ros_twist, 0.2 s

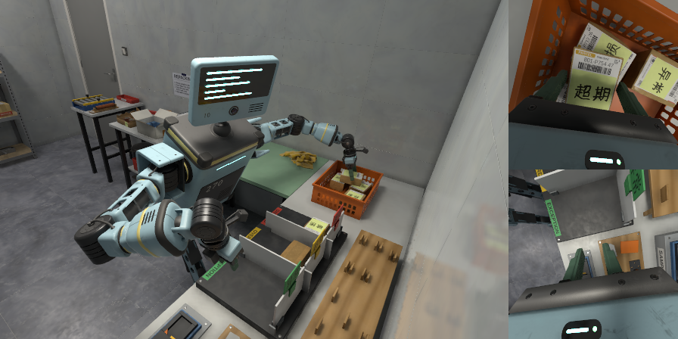R 465 -332 291, -2 34 -94, 100 7 0, 34. L 427 744 107, 33 9 -94, 24 -97 -1, 91. Base. Camera 852 -727 885, -54 69 -48, 77 64 4

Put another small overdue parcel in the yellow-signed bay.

right_twist: {linear: {x: 0.000, y: 0.000, z: 0.000}, angular: {x: 0.00, y: 0.00, z: 0.00}}
right_gripper: {position: 0.034}
left_twist: {linear: {x: 0.001, y: 0.000, z: -0.079}, angular: {x: -0.01, y: -0.01, z: 0.01}}
left_gripper: {position: 0.089}
cmd_vel: {linear: {x: 0.000, y: 0.000}, angular: {z: 0.00}}
